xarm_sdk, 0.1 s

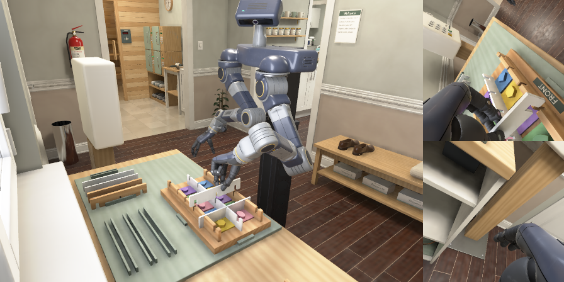R 211 -240 786, 0 0 -100, 100 0 0, 96, tips 15 -12 123, 21 106 124, 4 106 125, -13 107 122, -28 104 102. L 360 413 974, 32 4 -95, -23 97 -3, 1, tips 15 -38 124, 24 -54 126, 6 -54 126, -10 -42 58, -21 -40 53. Base. Camera 656 1145 1448, -31 -87 -37, -94 33 1
right.set_servo_cartesian([211.2, -240.0, 785.9, -179.8, 0.0, 89.8])
right.set_gripper_position(850)
right.move_thumb(15.0, -12.1, 123.1)
right.move_index(21.1, 105.7, 124.2)
right.move_middle(3.9, 106.3, 125.3)
right.move_ring(-12.5, 106.7, 121.6)
right.move_little(-28.1, 104.4, 102.2)
left.set_servo_cartesian([360.3, 413.4, 974.5, -178.1, 18.6, -166.3])
left.set_gripper_position(11)
left.move_thumb(15.0, -37.5, 124.3)
left.move_index(23.7, -53.8, 125.8)
left.move_middle(5.8, -53.8, 125.6)
left.move_ring(-9.8, -42.3, 57.6)
left.move_little(-20.7, -39.7, 53.2)
base.move(0.0, 0.0, 0.0)

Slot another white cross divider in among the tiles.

right.set_servo_cartesian([211.2, -239.9, 785.9, -179.8, 0.0, 89.8])
left.set_servo_cartesian([361.0, 413.2, 966.4, -177.8, 18.8, -166.5])
left.set_gripper_position(0)
left.move_thumb(15.9, -44.7, 122.2)
left.move_index(22.9, -49.7, 124.2)
left.move_middle(5.6, -50.2, 124.0)
left.move_ring(-9.9, -42.5, 57.1)
left.move_little(-20.7, -39.4, 53.5)
base.move(-0.2, 0.0, 0.0)
